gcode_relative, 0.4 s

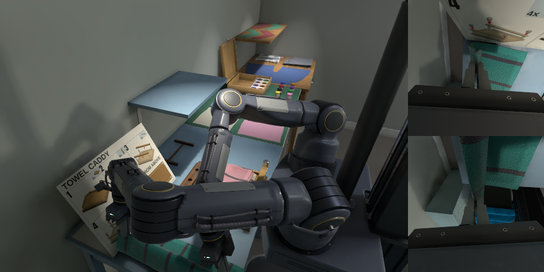R 226 289 99, -38 19 -91, 0 -98 -21, 3. L 567 287 99, 0 21 -98, 0 -98 -21, 4. Base. Camera 125 654 794, 34 -77 -54, -91 -41 0

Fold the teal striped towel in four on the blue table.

T1 G91 G1 X-0.4 Y-0.9 Z-3.8 A-0.6 B0.3 C0.5 S0.0
T2 G91 G1 X-0.8 Y-2.7 Z-3.6 A-1.1 B0.1 C0.6 S1.7
